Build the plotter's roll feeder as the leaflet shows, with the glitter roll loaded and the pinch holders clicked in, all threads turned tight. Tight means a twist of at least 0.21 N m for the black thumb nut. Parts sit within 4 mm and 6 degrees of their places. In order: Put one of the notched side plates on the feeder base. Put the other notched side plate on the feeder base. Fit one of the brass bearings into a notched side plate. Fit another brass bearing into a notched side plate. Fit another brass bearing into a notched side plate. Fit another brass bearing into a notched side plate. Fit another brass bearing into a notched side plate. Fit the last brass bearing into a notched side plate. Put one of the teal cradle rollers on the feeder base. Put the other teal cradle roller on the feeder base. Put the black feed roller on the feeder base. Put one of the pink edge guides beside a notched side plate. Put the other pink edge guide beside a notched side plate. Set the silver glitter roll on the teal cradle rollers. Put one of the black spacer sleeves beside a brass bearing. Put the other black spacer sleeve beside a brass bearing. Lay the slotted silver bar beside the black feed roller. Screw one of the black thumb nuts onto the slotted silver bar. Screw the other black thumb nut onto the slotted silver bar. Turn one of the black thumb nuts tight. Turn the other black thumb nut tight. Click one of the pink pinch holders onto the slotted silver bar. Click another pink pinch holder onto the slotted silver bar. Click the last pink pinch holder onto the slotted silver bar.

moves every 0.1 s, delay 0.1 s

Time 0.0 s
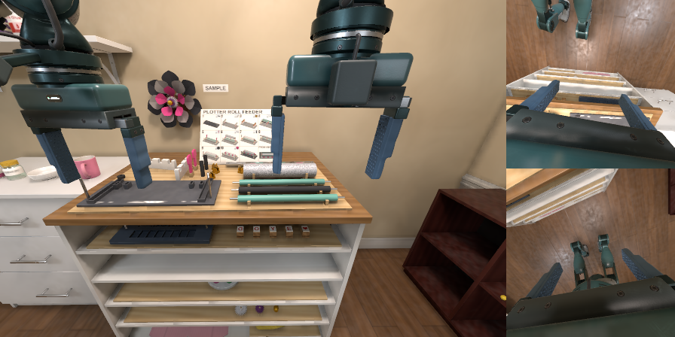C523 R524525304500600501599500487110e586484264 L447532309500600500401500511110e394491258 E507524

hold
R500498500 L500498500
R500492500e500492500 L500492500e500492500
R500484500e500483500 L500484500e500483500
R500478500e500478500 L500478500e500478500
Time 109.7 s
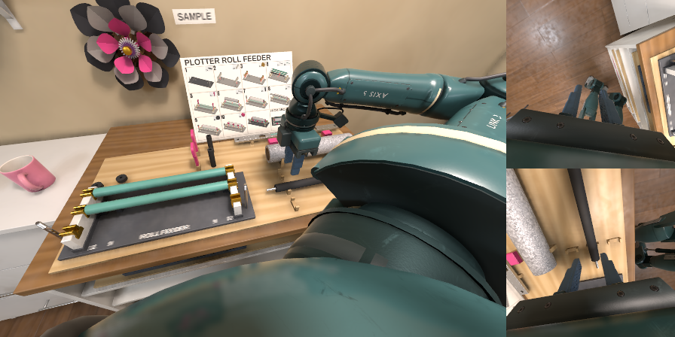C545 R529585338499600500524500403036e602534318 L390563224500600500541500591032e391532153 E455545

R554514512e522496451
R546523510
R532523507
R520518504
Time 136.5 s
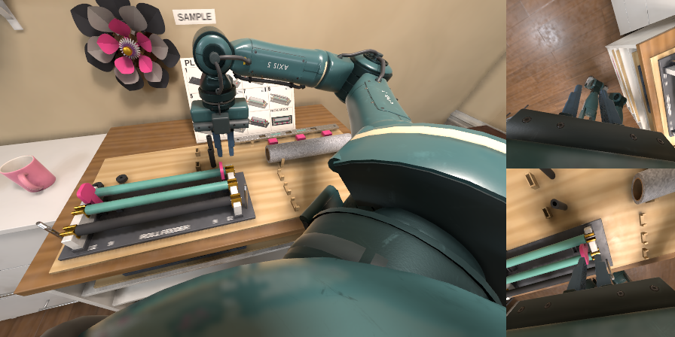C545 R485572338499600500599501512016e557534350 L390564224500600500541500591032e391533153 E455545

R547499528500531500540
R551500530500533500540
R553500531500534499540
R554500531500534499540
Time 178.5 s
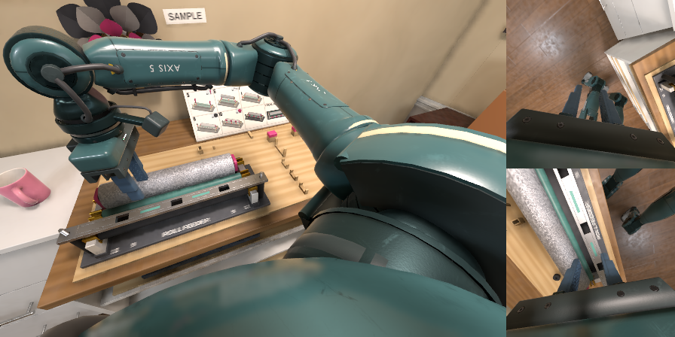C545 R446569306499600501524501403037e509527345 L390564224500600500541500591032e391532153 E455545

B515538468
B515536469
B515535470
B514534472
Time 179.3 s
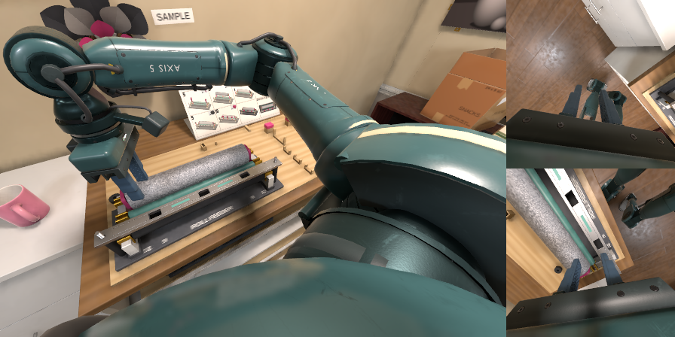C545 R446569306499600501524501403037e510527346 L390564224500600500541500591032e393532153 E455545

B507517485
B505513490
B503508494
hold
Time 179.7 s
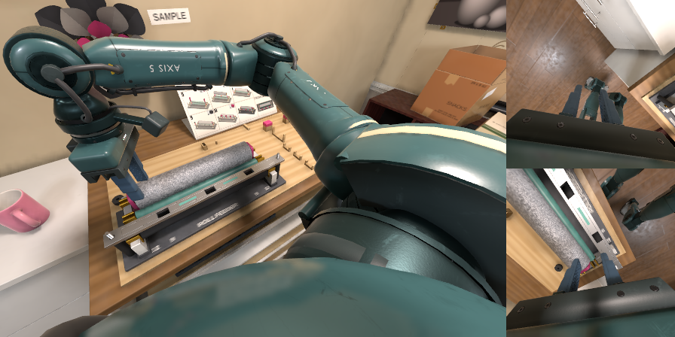C545 R446569306499600501524501403037e509527346 L390564224500600500541500591032e392532153 E455545

hold
hold
hold
hold
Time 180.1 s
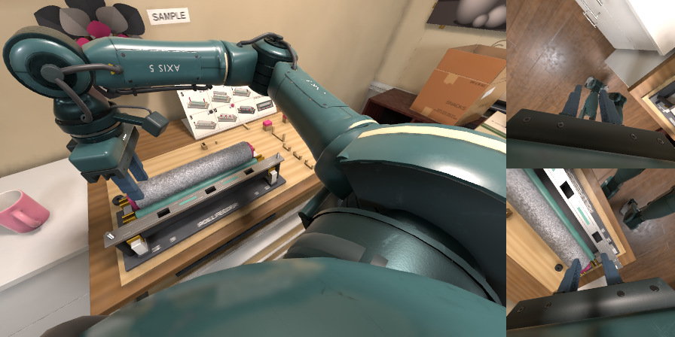C545 R446569306499600501524501403037e509527345 L390564224500600500541500591032e391532153 E455545

R506491503 L501500507500500500509
R514483508 L503500516500499500500
R526486516 L506500532
R538495523 L508500546500498500500
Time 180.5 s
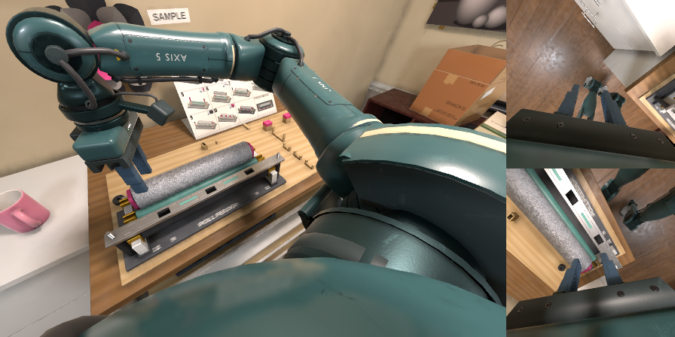C545 R450564308499600501524501403037e512526346 L390564229500600500540500592041e390531156 E455545

R548500529 L510500557500497500500
R553501531 L511500563500497500500
R556500533 L511501566500497500500e490488565
R557500533 L511503567501497500500e497488565
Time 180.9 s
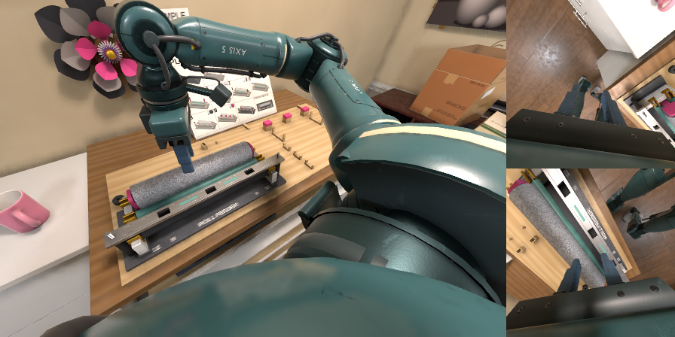C545 R473564323499600501524502403037e541529351 L395564257500600499536501593041e381526185 E455545

R557500533 L511512567501497500500
R556500532 L511523567501497500500
R550500530500500499500 L511534567501497500500
R543500525 L511540567501497500500
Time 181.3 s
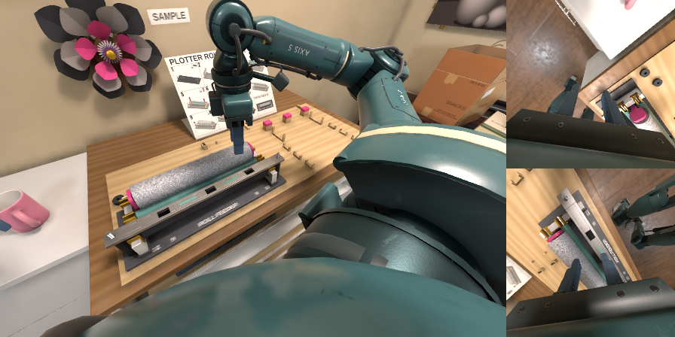C545 R494564335498600501524501403037e562532348 L399571282500600499533501595041e382525206 E455545

R531500518 L511543566501497500500
R519500512 L510543566501497501500
R508500506 L509542560501497501500
L507540552501497500500
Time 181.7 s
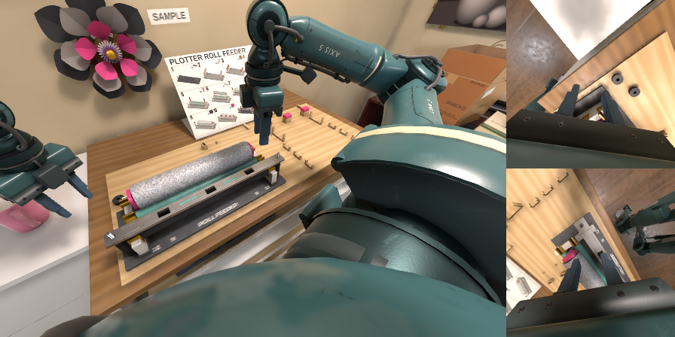C545 R506564342499600501524501403037e577534341 L404589310500600499528501596041e391533233 E455545

L505531538501498500500
L502519524501499501500
L500509511
hold
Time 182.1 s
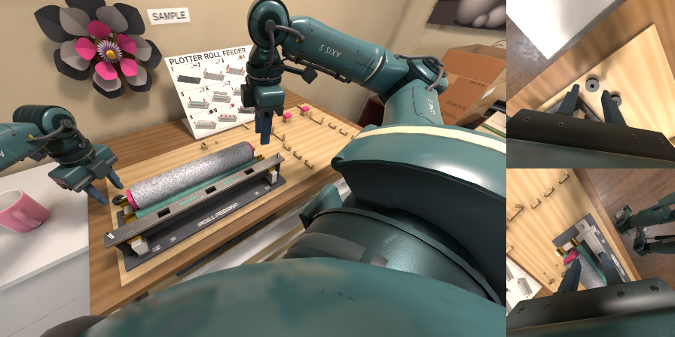C545 R506564342499600501524501403037e577535341 L406600324500600499526501597041e404540249 E455545

hold
hold
hold
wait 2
L500509500500502500500
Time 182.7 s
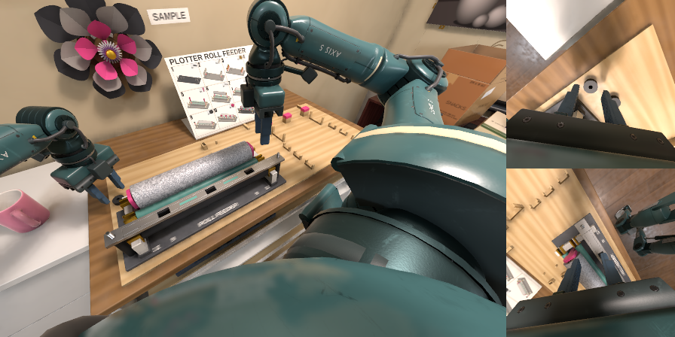C545 R506564342499600501524501403037e577535341 L406600324500600500526500597041e405540249 E455545

L500517500500503500500
L500520500500503500500
L499515500
L500509500
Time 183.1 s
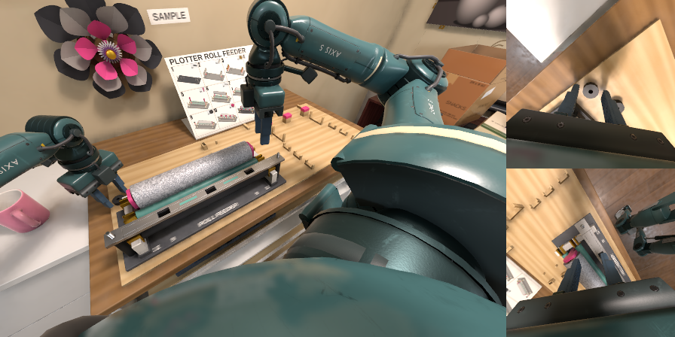C545 R506564342499600501524501403037e577535341 L406606324500600500529500596041e405543250 E455545

hold
R501500500
L500500500500500500460
hold
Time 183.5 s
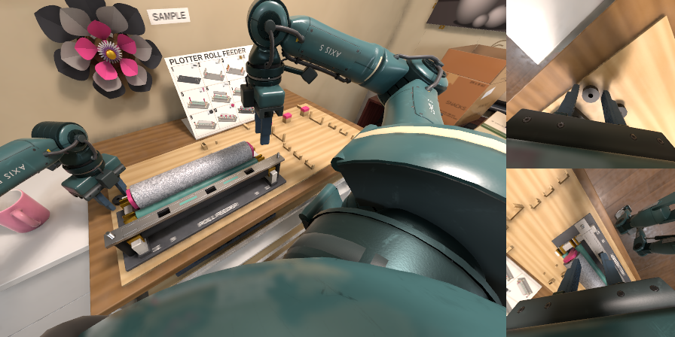C545 R506564342499600501524501403037e577535341 L406608324500600500529500596041e405544250 E455545

hold
hold
hold
hold
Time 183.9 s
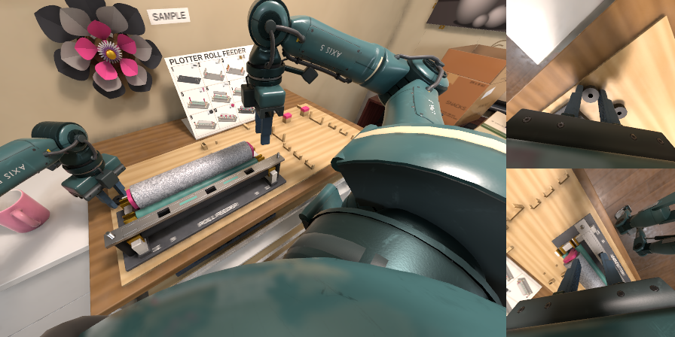C545 R506564342499600501524501403037e577535341 L406608324500600500530500596028e405544250 E455545

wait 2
L500494500
L501485498500499500500
L506472492500496500500
L513463483500492500500
L521456471500485500500
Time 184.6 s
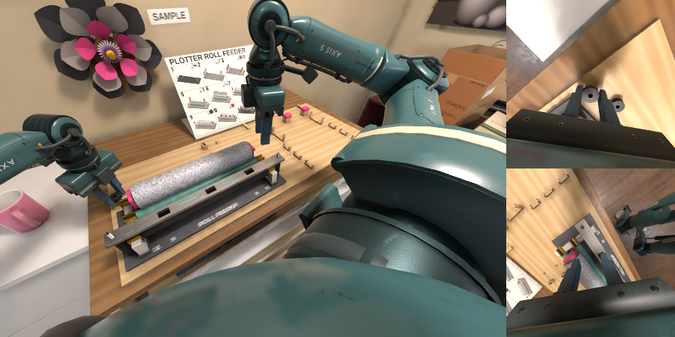C545 R506564342499600501524501403037e577535341 L407602323500600500527500596028e403541248 E455545

L529456460499480500500
L535461452499476500500
L537470449499474499500
L535481452499475499500
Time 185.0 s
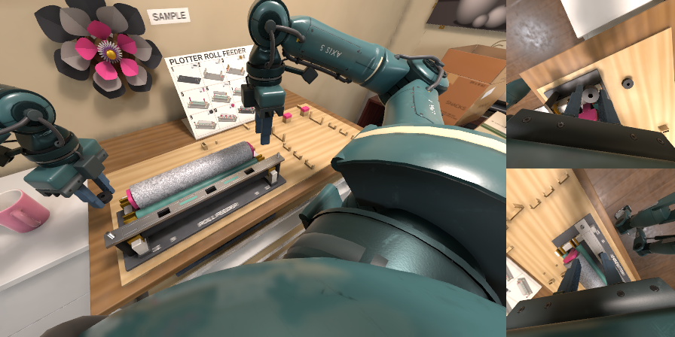C545 R506564342499600501524501403037e577535341 L419584308499600501500499600028e394531237 E455545

L530490458499479499500
L522496470499485499500
L514498482499491499500
L506499492499495500500
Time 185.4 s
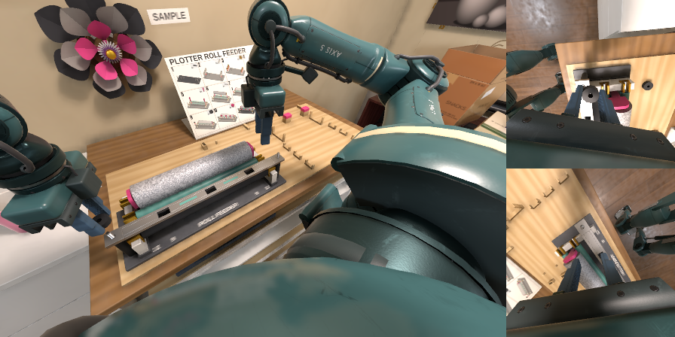C545 R506564342499600501524501403037e577535341 L431578291499600501470499595028e389527228 E455545

L502500497499498500500
hold
hold
hold
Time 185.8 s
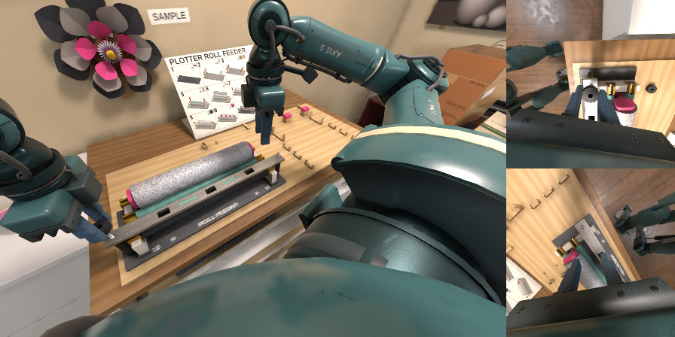C545 R506564342499600501524501403037e577535341 L433578289500600500466500594028e389527227 E455545

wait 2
L500502500
L500505500
L500506500
L499507501
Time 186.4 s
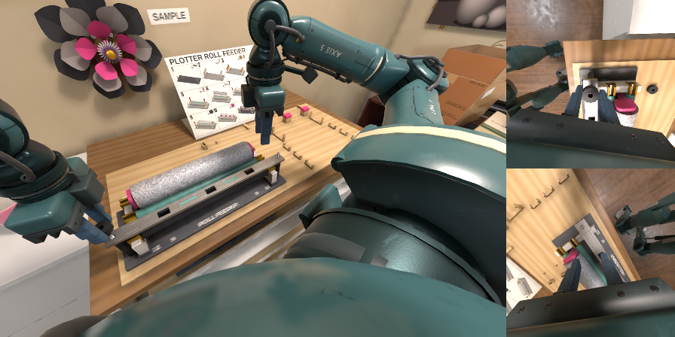C545 R506564342499600501524501403037e577535341 L433580289500600500466500594028e389527228 E455545

L499508501e500500500
L500510500
L500511500
L499508500
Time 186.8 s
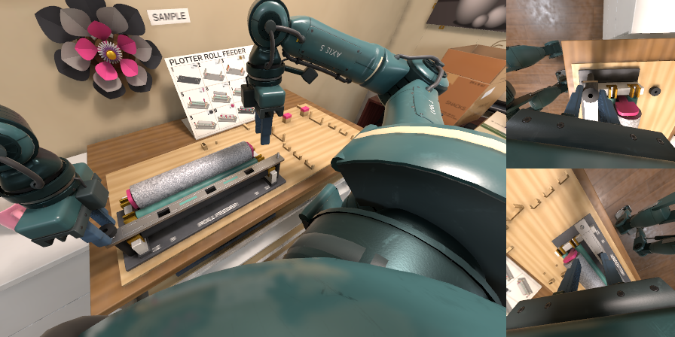C545 R506564342499600501524501403037e577535341 L433584289500600499466500594028e389528228 E455545

hold
hold
hold
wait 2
L499501501500520500500
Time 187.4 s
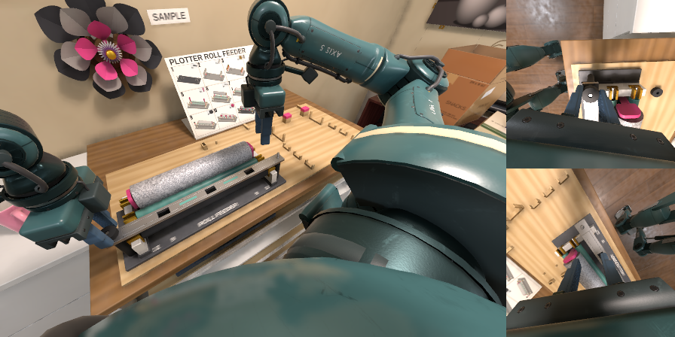C545 R506564342499600501524501403037e577535341 L433584289500600500466500594028e389529228 E455545

L499501501500540500500
L499501501500551500500
L499501502500556500500
L499501502501559500500
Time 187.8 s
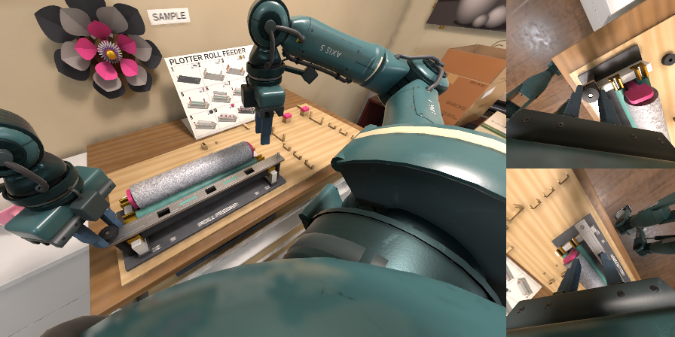C545 R506564342499600501524501403037e577535341 L433584289500600499533501594028e389530228 E455545

L500501502501560500500
L500501502500560500500
L500501501500560500500
L500501501501559500500
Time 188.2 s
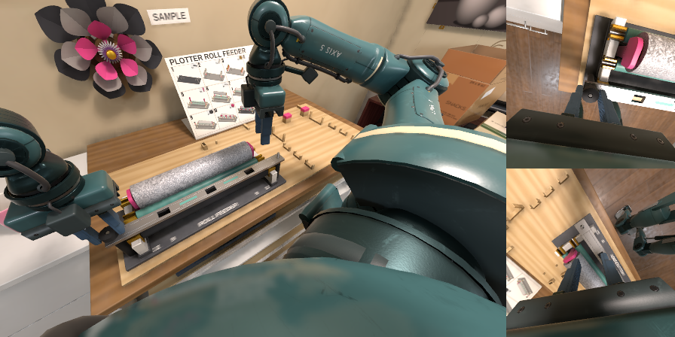C545 R506564342499600501524501403037e577535341 L433584289499600500589501546028e389532228 E455545

L500501501500560499500e500501500
L500501501500560499500
L500501501501560499500
L500501501500560499500
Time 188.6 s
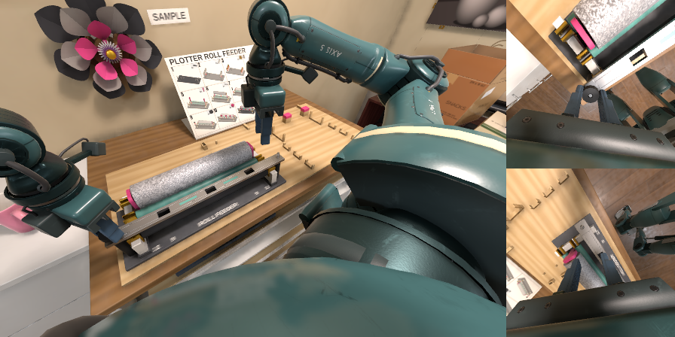C545 R506564342499600501524501403037e577535341 L433584289500600500592500461028e389532228 E455545

L500501501500559499500
L500501501500560499500
L500501501500560499500
L500501500500560499500
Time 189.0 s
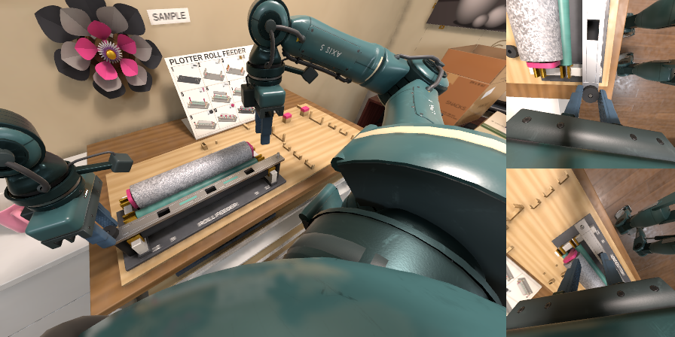C545 R506564342499600501524501403037e577535341 L433584289500600500530500405028e389534229 E455545

L500501500500559499500e500501500
L500501500500559499500
L500501500500560499500
L499501500500560500500
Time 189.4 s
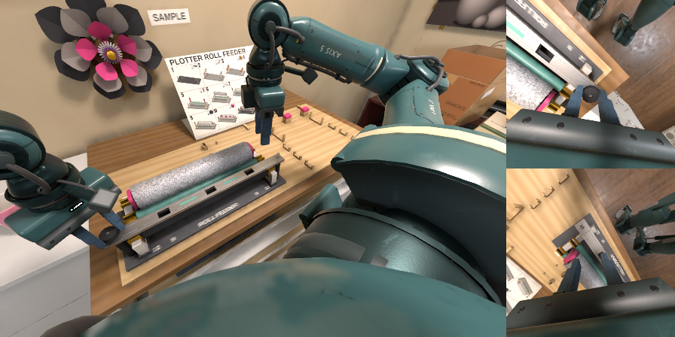C545 R506564342499600501524501403037e577535341 L433584289500600500447500415028e389535228 E455545

L499501500500559500500
L499501501500559500500
L499500501500559500500
L499500501500555500500
